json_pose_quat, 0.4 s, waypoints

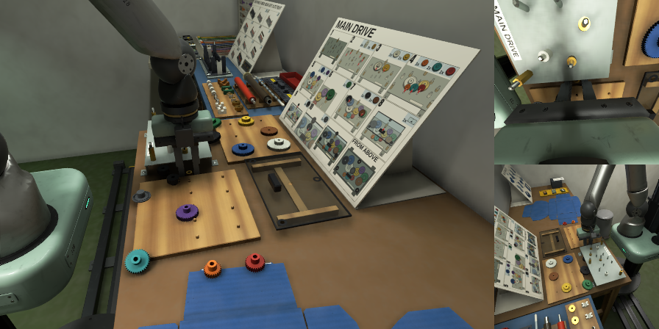R 368 73 15, 0 0 -100, 100 -1 0, 19. Base. Camera 363 -484 362, 19 83 -53, 97 -24 -2
{"arm": {"position": [0.368, 0.073, 0.015], "rotation": [0.001, -0.709, -0.705, -0.001], "gripper": 0.019}, "base": [0.000, 0.000, 0.000]}

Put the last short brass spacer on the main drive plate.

{"arm": {"position": [0.368, 0.073, 0.021], "gripper": 0.009}, "base": [0.000, 0.001, 0.000]}
